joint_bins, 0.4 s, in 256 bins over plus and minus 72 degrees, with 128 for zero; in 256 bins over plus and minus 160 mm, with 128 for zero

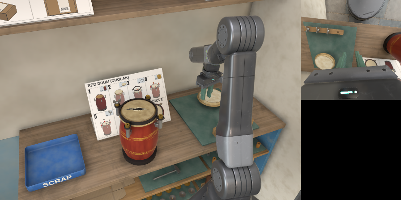R joints 33 31 87 0 62 -24, 419 -317 254, 0 -1 -100, 16 99 -1, 28. Torso joints 474. Base. Camera -112 510 967, 59 -52 -62, -66 -75 0

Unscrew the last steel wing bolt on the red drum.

107 120 121 128 143 130 65 128 128 128 128
